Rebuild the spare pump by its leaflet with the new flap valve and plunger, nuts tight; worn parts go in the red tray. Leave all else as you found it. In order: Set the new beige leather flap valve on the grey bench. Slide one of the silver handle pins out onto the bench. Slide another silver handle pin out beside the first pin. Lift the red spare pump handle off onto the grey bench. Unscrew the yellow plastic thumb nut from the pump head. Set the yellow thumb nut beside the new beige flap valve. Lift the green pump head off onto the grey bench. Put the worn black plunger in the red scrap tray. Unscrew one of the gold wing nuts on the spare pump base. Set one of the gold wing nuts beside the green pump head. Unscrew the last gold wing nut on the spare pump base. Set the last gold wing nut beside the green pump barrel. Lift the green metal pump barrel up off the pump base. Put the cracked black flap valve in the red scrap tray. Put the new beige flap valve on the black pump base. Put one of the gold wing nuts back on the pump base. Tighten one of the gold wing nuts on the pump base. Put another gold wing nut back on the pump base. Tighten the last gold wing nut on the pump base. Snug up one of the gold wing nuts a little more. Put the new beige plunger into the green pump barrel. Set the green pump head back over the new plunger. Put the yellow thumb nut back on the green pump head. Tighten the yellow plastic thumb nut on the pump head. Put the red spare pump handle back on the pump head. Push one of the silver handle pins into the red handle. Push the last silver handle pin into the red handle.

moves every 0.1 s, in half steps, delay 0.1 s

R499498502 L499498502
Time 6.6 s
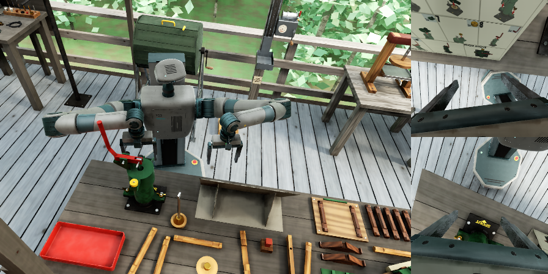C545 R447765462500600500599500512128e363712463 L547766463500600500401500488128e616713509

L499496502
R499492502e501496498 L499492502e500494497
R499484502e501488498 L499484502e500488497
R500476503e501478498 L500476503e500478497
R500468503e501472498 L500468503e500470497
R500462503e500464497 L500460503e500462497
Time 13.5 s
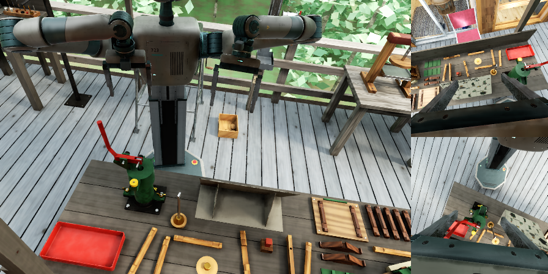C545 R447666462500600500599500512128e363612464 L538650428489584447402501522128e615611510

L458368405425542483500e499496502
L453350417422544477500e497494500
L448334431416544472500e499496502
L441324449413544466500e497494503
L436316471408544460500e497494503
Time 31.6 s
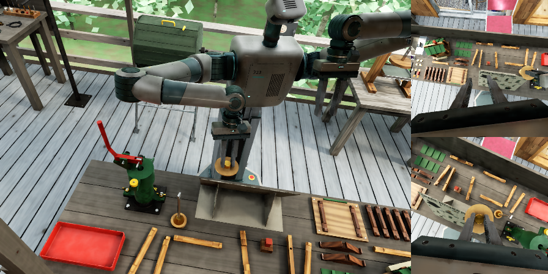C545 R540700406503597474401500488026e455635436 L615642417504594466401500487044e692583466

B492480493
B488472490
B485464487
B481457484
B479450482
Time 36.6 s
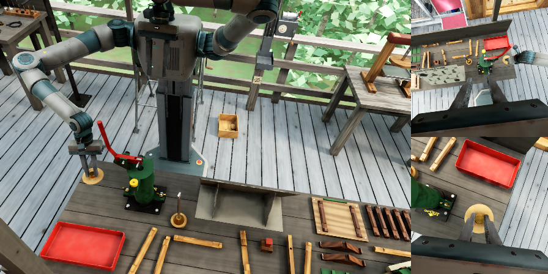C545 R398762430502597475400500492026e336667502 L472642460495594466401500515044e561583487

R537602424497486500500
R546596426497488500500
R553590432497490500500
R557580441497492500500
R545568460
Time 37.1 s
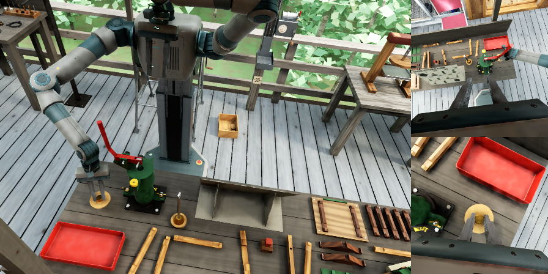C545 R406784414504597475401500483026e352681491 L472642460495594466401500515044e561583487

R531558477497496500500
R514544491
R504534498
R502518501
hold
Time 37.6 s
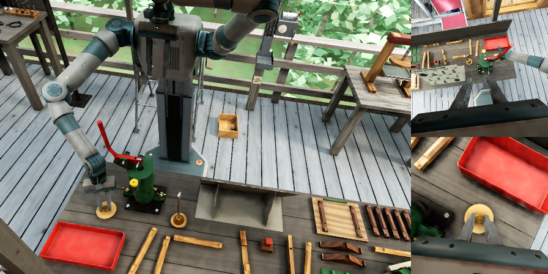C545 R411796409505597474402500481026e362690487 L472642460495594466401500515044e561583487

hold
hold
R500498503
R500502503
R500506503
R502510501
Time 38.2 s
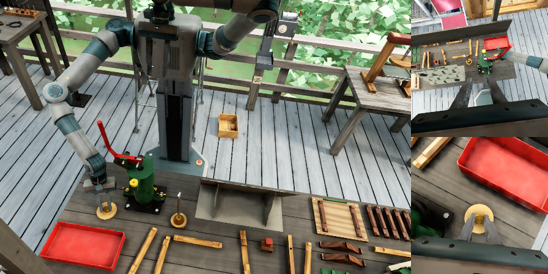C545 R411797409505596474402500481026e362691487 L472642460495594466401500515044e561583487

R502510501
R500512503
R500496503
hold
hold
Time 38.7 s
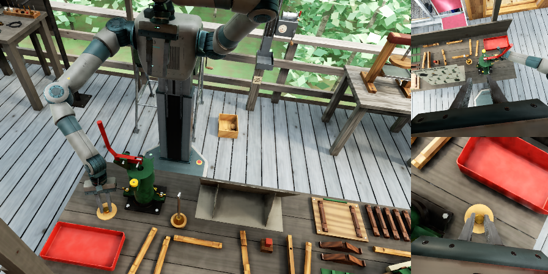C545 R411798409505596474402500481026e363692487 L472642461495594466401500515044e561583487

hold
hold
hold
R500498503500500500529 L497498503
L494498500500502500500
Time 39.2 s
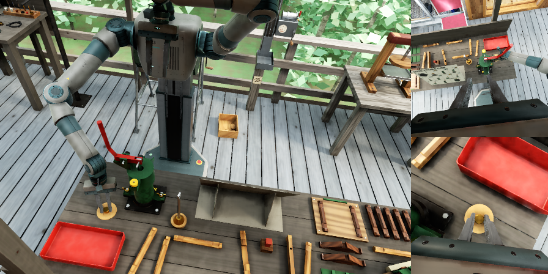C545 R411798409505596474402500481026e363692487 L472642460495594466401500515044e561583487

L493498499
hold
hold
R502494504
R500474506 L502498504
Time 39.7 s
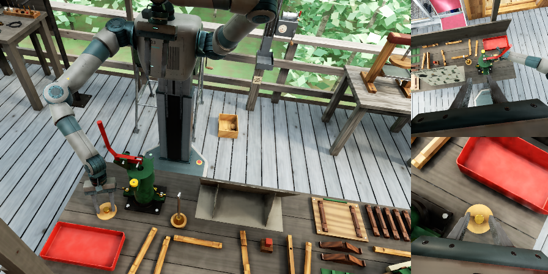C545 R411798409505596474402500481055e363692487 L471642460495594466401500516044e560583487

R498452509
R486430509
R474418509
R447410509
R430402508502498501495
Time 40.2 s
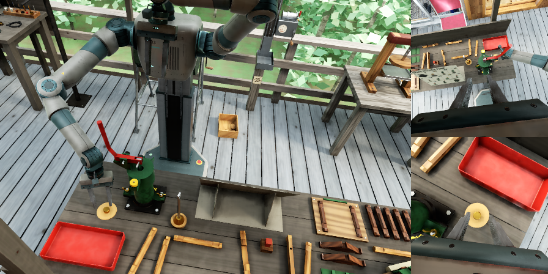C545 R408786410505596474402500481055e357686488 L471642460495594466401500516044e560583487

R417398510502494501500
R419394511502490501500e441434534
R423390515502484504500e444432537
R430386516502476507500e451432535
R439382521502466510500e456432536
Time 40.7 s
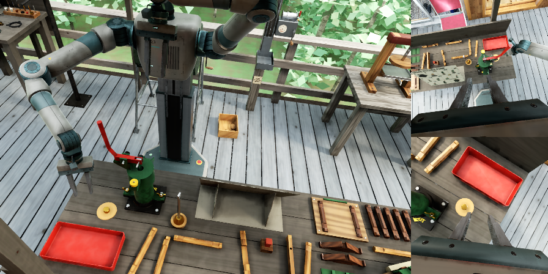C545 R391763412505597474403498474050e343672496 L471642460495594466401500516044e560582487

R445378524502458513500
R455374527501450514500
R465374531503444515500
R475372534501436517500
R484370537503430518500
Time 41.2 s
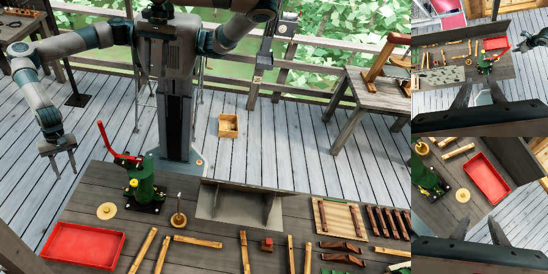C545 R380737418504597477419490442050e334657504 L471642460495594466401500516044e560582486

R496370541504424520500
R504370544504422520500e498434514
R515370547504418520500e504434511
R522372548504414520500e506434511
R529372552504410520500
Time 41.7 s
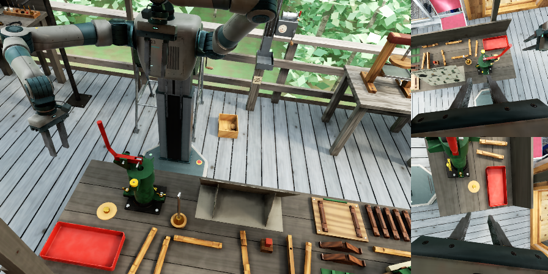C545 R379709427503598480466482408050e330643511 L471642460495594466401500516044e560583487

R534376553506410518500
R538378554506410518500
R541382557507410519500
R545382558507408517500
R544382559507408517500e525442498
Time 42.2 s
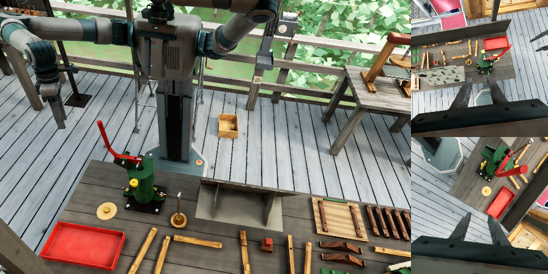C545 R386682438501599484535485408050e331630513 L471642460495594466401500516044e560583487

R543382561507410514500
R541382562507414514500
R536386563506418511500e526446501
R528392562506426511500e527432515
R520404557506438508500e525422529
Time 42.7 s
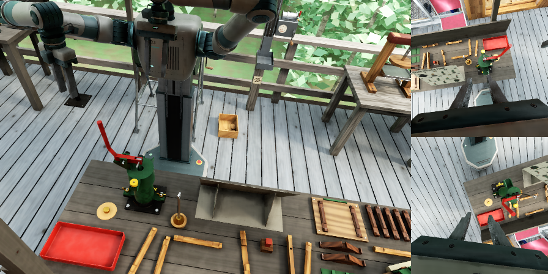C545 R394657451500599489586494449050e336618514 L471642460495594466401500516044e560583487

R512416550505448507500e522428532
R506432539503462505500e516442530
R501448533502472504500e513456525
R499462523503482503500e510470516
R500474516502486501500
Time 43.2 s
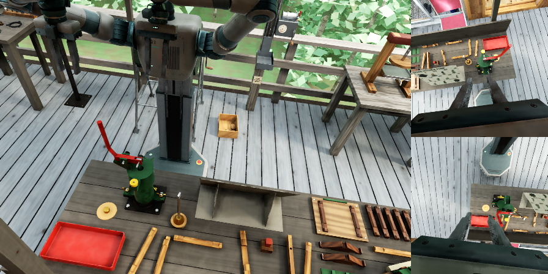C545 R396642460499600491598499480050e339604522 L471642460495594466401500516044e560583487

R502486510
R503492505
hold
hold
hold
hold
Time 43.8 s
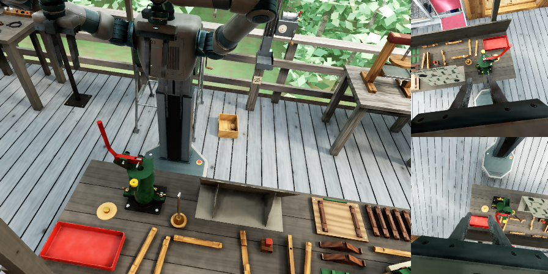C545 R396639462499600492599500484050e340602523 L471642460495594466401500516044e560583487

hold
R503502503 L503500503
R503508503e504510495 L503508503e498512496
R502518504e503520497 L503518503e498522496
R500528503e503532497 L503530503e497536497
R502540501e504544495 L502540501e497546497
R502550501e502552494 L500550503e498554496
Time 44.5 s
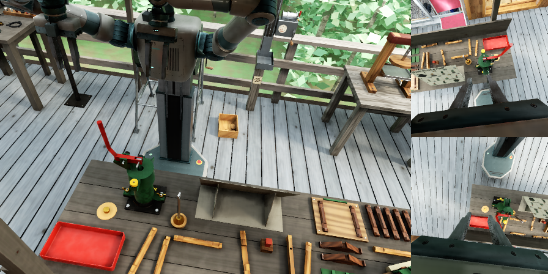C545 R396642462499600492599500484050e340604523 L471645460495594466401500516044e560586487

R503560503e500558494 L500560503e498558493
R503560503e500558494 L503560503e500558494
R503558503e500558494 L503558503e500558494
R502552504e501556496 L503554503e498556496
R502550504e501554496 L502552504e498556496
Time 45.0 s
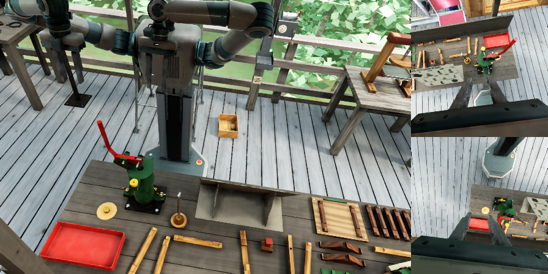C545 R396655461499600492599500484050e340616523 L471658460495594466401500516044e560597486

R502550504e501554496 L503552503e498556496
R502548501e504552495 L503548503e500554497
R502550501e502552494 L503550503e498554496
R503548503e502550494 L503548503e498552496
R503548503e501550496 L503548503e498552496
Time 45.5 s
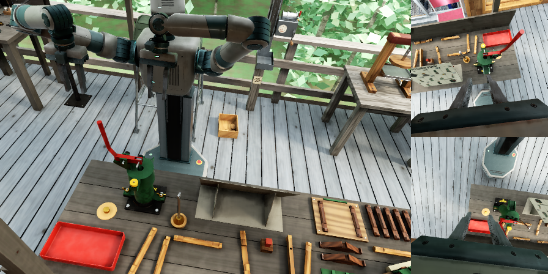C545 R396666461499600492599500484050e339628523 L471669460495594466401500516044e560609486

R503544503e504550495 L502546501e498552499
R502548504e504552495 L500548503e498554499
R502550504e504554495 L500550503e497556497
R500550503e503554497 L502550504e498556496
R502552501e501554496 L503554503e498556496
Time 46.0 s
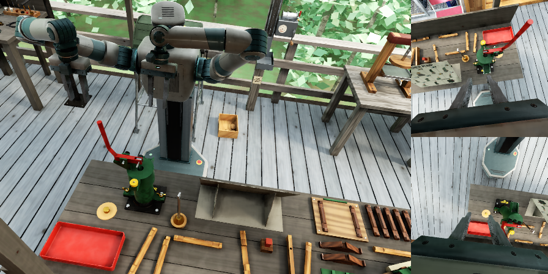C545 R396677462499600492599500484050e339639523 L471680460495594466401500516044e560620486

R502550501e502554494 L503552503e498554496
R503550503e502552494 L503550503e500554497
R503550503e502552494 L502548501e498554496
R503548503e504550495 L502546501e500554497
R503548503e504552495 L502548501e498554496
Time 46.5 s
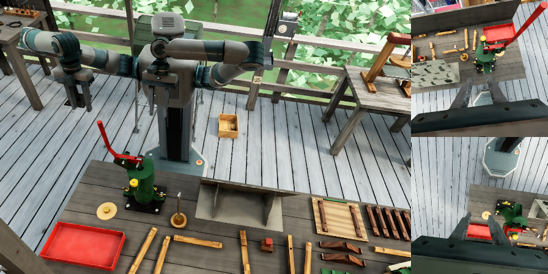C545 R396689462499600492599500484050e339650523 L471692460495594466401500516044e560631486

R502546501e504552495 L503548503e498554499
R500542503e505550497 L503542503e497552500
R500532503e505542497 L503534503e499544502
R503520503e505528497 L500520503e497530500
L500510503
